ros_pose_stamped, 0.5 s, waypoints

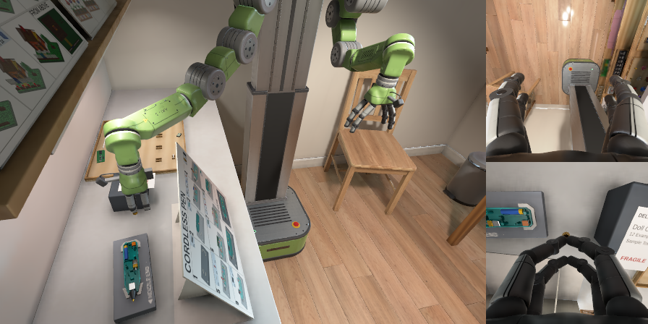R 437 -615 94, 0 -1 -100, -99 -14 0, 0, tips 19 -7 146, 18 7 146, -18 6 146, -18 -5 146. L 346 172 254, 0 0 -100, 0 -100 0, 126, tips 18 74 147, 18 -74 147, -18 -74 147, -18 74 147. Base. Camera 1042 -471 734, -75 21 -63, 23 97 5
right_pose: {position: {x: 0.4367, y: -0.6149, z: 0.0942}, orientation: {x: 0.755, y: -0.656, z: 0.002, w: 0.005}}
right_gripper: {position: 0.0000}
right_thumb: {thumb_x: 0.0186, thumb_y: -0.0067, thumb_z: 0.1463}
right_index: {index_x: 0.0184, index_y: 0.0072, index_z: 0.1465}
right_middle: {middle_x: -0.0184, middle_y: 0.0063, middle_z: 0.1456}
right_ring: {ring_x: -0.0184, ring_y: -0.0050, ring_z: 0.1459}
left_pose: {position: {x: 0.3458, y: 0.1715, z: 0.2537}, orientation: {x: -1.000, y: 0.000, z: 0.000, w: 0.000}}
left_gripper: {position: 0.1261}
left_thumb: {thumb_x: 0.0184, thumb_y: 0.0740, thumb_z: 0.1466}
left_index: {index_x: 0.0184, index_y: -0.0741, index_z: 0.1465}
left_middle: {middle_x: -0.0184, middle_y: -0.0741, middle_z: 0.1465}
left_ring: {ring_x: -0.0184, ring_y: 0.0741, ring_z: 0.1465}
base: {forward: 0.0000, left: 0.0000, turn_left: 0.000}

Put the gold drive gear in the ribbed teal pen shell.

right_pose: {position: {x: 0.4379, y: -0.6151, z: 0.0937}, orientation: {x: 0.755, y: -0.656, z: 0.003, w: 0.004}}
right_thumb: {thumb_x: 0.0186, thumb_y: 0.0022, thumb_z: 0.1423}
right_index: {index_x: 0.0184, index_y: -0.0058, index_z: 0.1400}
right_middle: {middle_x: -0.0184, middle_y: -0.0059, middle_z: 0.1398}
right_ring: {ring_x: -0.0184, ring_y: 0.0066, ring_z: 0.1401}
left_pose: {position: {x: 0.3477, y: 0.1717, z: 0.2531}, orientation: {x: -1.000, y: 0.000, z: 0.001, w: 0.000}}
base: {forward: 0.0804, left: 0.0015, turn_left: 0.000}
